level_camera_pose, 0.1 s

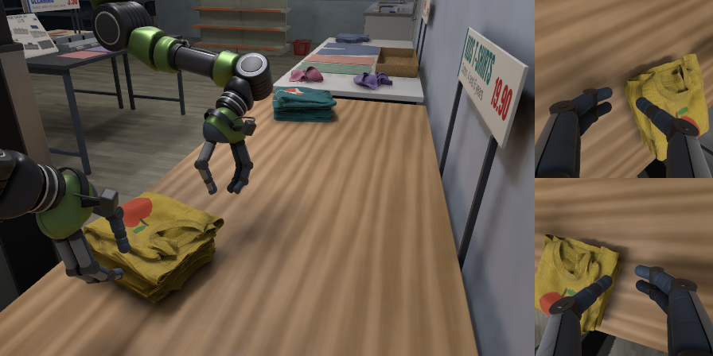R -223 371 471, 34 92 20, -14 26 -96, 31, tips 0 -25 145, 12 23 147, -12 24 146. L -85 371 701, -2 92 -39, -78 -26 -57, 32, tips 0 26 146, 12 -24 147, -12 -24 147. Base. Camera 504, 0 45 89, 100 0 0
R444593368534592520486526404031t500500500i500500500m500500500 L479593425498592461422474443032t500500500i500500500m500500500 B500500500

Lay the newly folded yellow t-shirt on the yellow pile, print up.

R443586370538590520484527405031 L476587425500590457424473441032t500501501
